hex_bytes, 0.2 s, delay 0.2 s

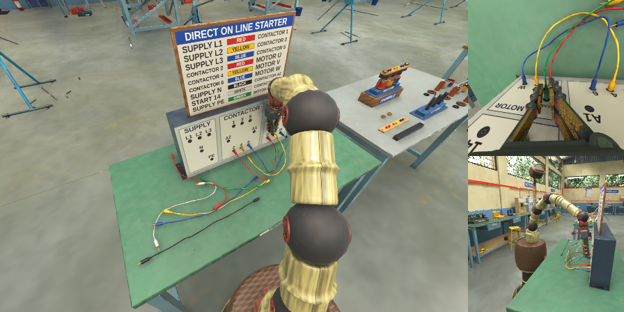R 203 653 811, 9 96 25, -85 20 -48, 12. Base. Head -25 46. Camera 803, 0 72 69, 100 0 0

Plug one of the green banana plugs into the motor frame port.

7C28077FA800800800F32800800800800800
